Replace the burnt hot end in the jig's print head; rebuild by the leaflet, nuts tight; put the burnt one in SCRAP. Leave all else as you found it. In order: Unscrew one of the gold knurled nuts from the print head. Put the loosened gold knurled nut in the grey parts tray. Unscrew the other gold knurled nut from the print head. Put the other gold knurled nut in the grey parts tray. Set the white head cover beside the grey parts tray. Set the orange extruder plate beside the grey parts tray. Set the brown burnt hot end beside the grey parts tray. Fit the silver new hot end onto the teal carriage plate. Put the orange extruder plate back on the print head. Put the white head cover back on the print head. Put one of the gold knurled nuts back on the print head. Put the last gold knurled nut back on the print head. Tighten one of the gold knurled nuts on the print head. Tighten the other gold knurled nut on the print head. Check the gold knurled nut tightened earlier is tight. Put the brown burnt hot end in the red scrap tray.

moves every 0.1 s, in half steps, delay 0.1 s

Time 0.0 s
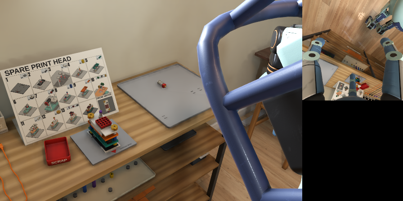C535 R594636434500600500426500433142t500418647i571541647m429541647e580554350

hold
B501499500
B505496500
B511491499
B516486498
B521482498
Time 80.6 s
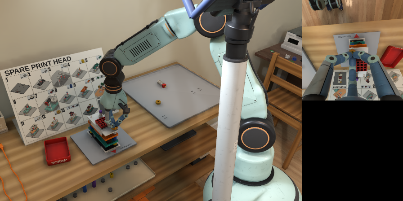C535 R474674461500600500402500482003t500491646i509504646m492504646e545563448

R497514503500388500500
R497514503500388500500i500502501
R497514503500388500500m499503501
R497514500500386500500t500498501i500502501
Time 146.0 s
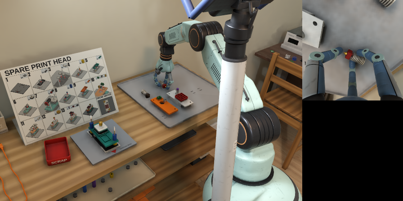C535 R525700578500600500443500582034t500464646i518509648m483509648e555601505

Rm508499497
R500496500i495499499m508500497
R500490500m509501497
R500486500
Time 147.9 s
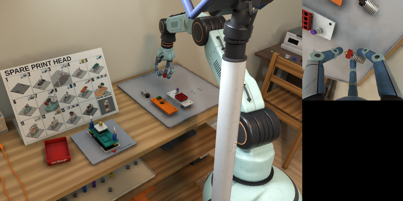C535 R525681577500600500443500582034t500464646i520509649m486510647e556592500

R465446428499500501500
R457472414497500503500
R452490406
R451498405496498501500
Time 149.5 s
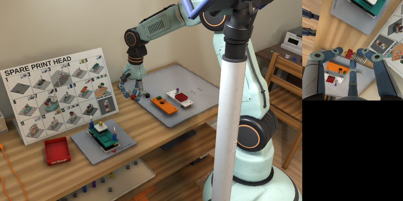C535 R487668499495600497442500581034t500464646i520509649m486510647e553562458

R452500404497500503500
R451500405
R452500409497498503500
R452504406496498504500
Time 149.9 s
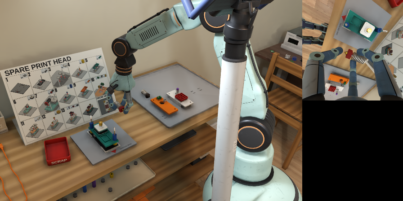C535 R477668478493600496441500581034t500464646i520509649m486510647e550561452

R457512414
R471542442
R485570473
R496572493
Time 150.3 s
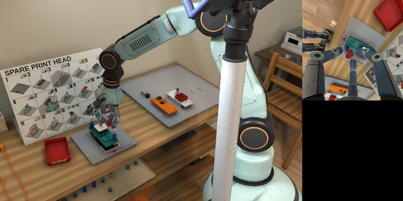C535 R468672460492600494441500581034t500464646i520509649m486510647e545563448

R500558500
R501542501
R500528500
R500514500
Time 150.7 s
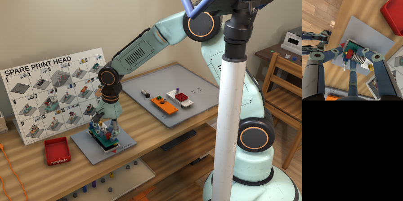C535 R468684459492599494441500581034t500464646i520509649m486510647e538567450

hold
hold
hold
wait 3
R501504501
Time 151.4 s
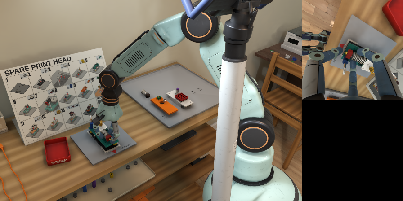C535 R468687459492599494441500581034t500464646i520509649m486510647e538568450

R503510500
R501514499500502500500
R500512500
R500506500
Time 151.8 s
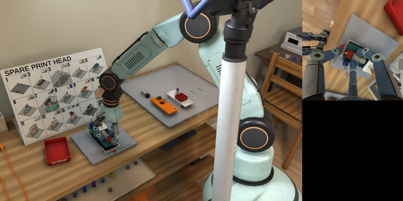C535 R468689459492599494441500581034t500464646i520509649m486510647e537568451

R501504499m503500499
R499504499
R499506501
hold
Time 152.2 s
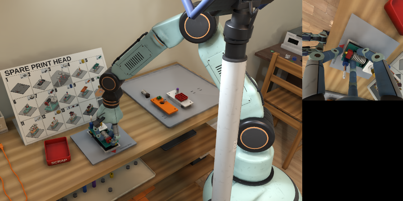C535 R468690459492599494442500581034t500464646i520509649m487509646e536569451

R500506500m502501500
R500506497m502502501
Rm500502501
hold
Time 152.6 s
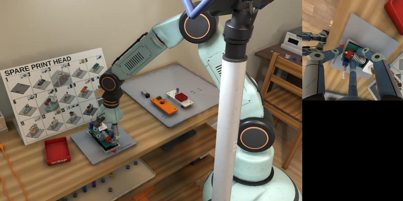C535 R468690459491599494442500581033t500464646i520509649m487509645e536569451

hold
Ri494499498m500501501
R500504500i497499499
R500502500t500499500i501500500m499500500
Rt500497500i503502500m498501500
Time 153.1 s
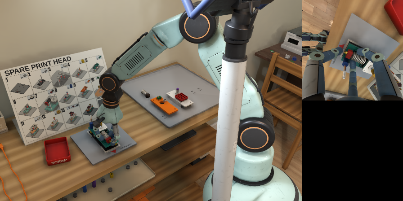C535 R468690459491599494442500581034t500464646i520509649m486509645e536569451

R500498500t500495500i504503500m496503500
R500494500t500495500i512509498m484509501
R500488500t500499500i510508498m484509501
R500484500t500504500i506506498m488506501
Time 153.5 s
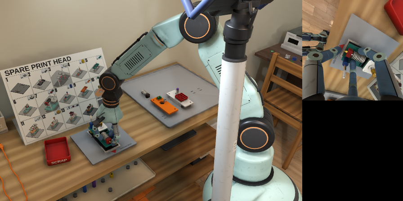C535 R468689459492599494442500581044t500460646i525512649m482512646e537568451

R500482500t500506500i501502499
R500482500
hold
R500496500
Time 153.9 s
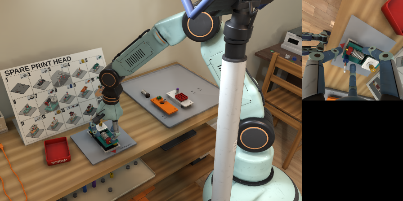C535 R468686459492599494442500581055t500464646i531518647m470518646e539567450

Ri499500500
hold
hold
R500490500t500488500i511506500m489506500
R500474500t500476500i521512500m479512500
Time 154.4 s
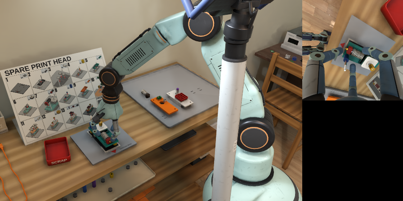C535 R468685459492599494442500581054t500465646i530518647m470518646e539567450

R500448500t500476500i521512500m479512500
R504434504500496500500t500485500
R520442523500484500500
R537458545500468497500
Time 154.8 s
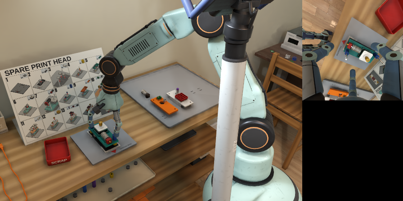C535 R469673460491599494439500579103t500440647i551530647m449530647e544563449

R551480565501456496500
R560494578503448497500
R566500581503444497500
R569500584504442496500
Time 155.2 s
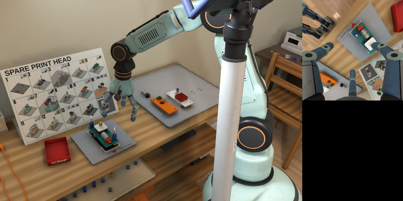C535 R479669473495600493419500558105t500439647i552530647m448530647e551561451

R568502585506440497500
R566502584504442499500
R569500584504442499500
R569500584506442497500
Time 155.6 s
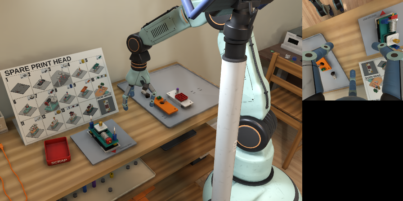C535 R495669494499600494401499512105t500439647i552530647m448530647e556560456

R569500587507440499500
R566500584506442500500
R566500584506444500500
R565506579506444500500
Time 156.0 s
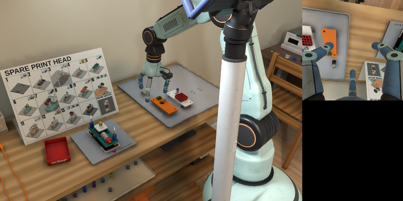C535 R510669513500600497405499469105t500439647i552530647m448530647e560560460

R556528568503452500500
R541550552503464500500
R525568534503478500500
R511572514503490500500
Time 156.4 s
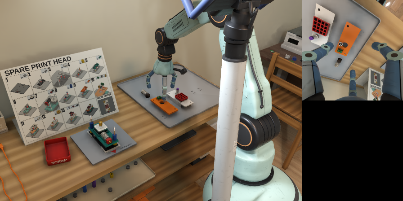C535 R520675526500600499419499441105t500439647i552530647m448530647e560563467

R503556503
R500534500
R500516500
hold
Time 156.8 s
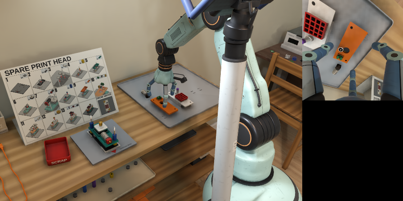C535 R521687528500600500422500438105t500439647i552530647m448530647e557567473

hold
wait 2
R499508499
R499516499
R499528501
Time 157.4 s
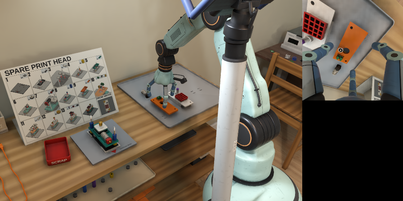C535 R521688528500600500422500438105t500439647i552530647m448530647e557567473

R500536500
R500536500
R500530500
R500522500
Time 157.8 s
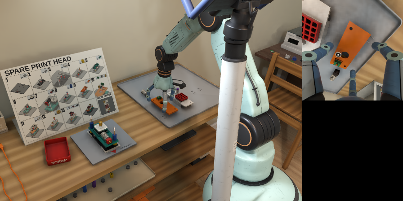C535 R521695528500600500422500438105t500439647i552530647m448530647e555570476

R500516500
R500508500
hold
hold
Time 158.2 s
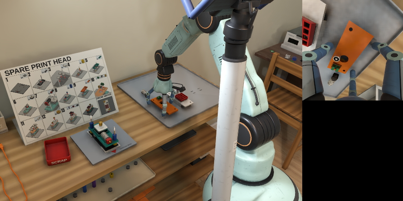C535 R521699528500600500422500438105t500439647i552530647m448530647e554572478

Rt500510500i492495500m508495500
hold
Ri492495500m508495500
Rt500504500i492495500m508495500
Ri492496500m507496500
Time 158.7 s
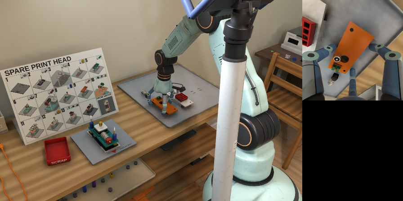C535 R521699528500600500422500438088t500448647i545526647m455526647e554572478

Rt500501500i492496500m507496500
Rm505497500
Ri496497500
Ri496496499
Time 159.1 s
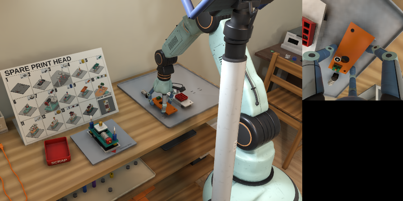C535 R521699528500600500422500438076t500449647i537522647m462522647e554572478

Ri496496499m503498500
Rm504497500
Rt500502499i498497499m504497499
Ri500498499
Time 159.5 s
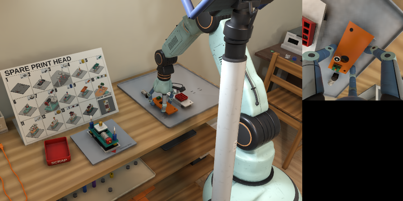C535 R521699528500600500422500438072t500448647i534520646m465520647e554572478

Rt500504499i495495499m506496499
Rt500505500i495496500
Rt500506501i496497501
Rt500507501i496498501m504496500
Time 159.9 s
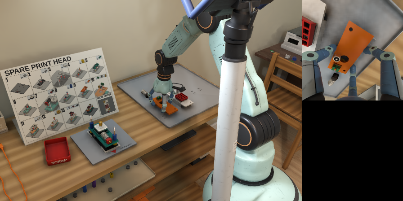C535 R521699528500600500422500438067t500448646i532518647m469519646e554572478

Rt500508501i496498501m503495501
Rt500509501i495497500m502494501
hold
hold
hold
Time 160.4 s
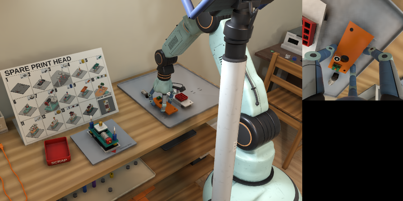C535 R521698528500600500422500438066t500449648i530519648m468519648e554572478

hold
R500498500
R500494500
R500484500
R500474500
R500474500
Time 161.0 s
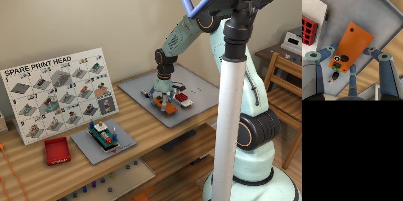C535 R521697528500600500422500438066t500450648i529520648m468519648e554571477

R500480500
hold
R500496500499500499500
R500500500
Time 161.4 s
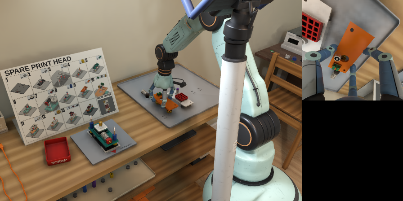C535 R521692528499600500422500438066t500450648i529520648m468519648e556569475

hold
hold
hold
R500490500
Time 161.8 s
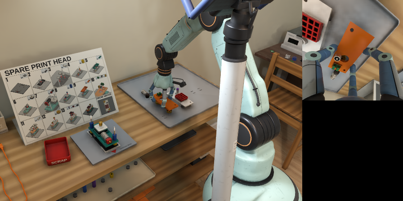C535 R521693528500600500422500438066t500450648i529520648m468519648e556569475

R500476500
R500456500
R499436499
R489420489
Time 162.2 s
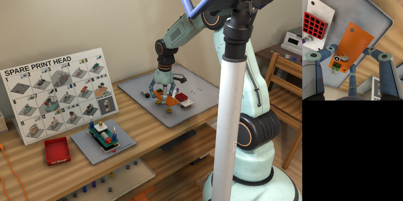C535 R521685528500600500422500438066t500450648i529520648m468519648e557567473

R475416474
R455434457
R438460443
R428482436
